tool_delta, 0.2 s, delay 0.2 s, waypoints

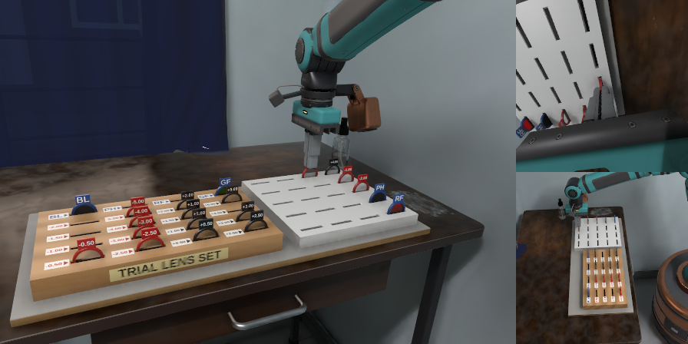R 124 272 799, 0 100 0, -41 0 91, 2. Camera 338, 2 35 94, 100 -4 0

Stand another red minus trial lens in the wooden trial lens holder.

R514496450499499499498
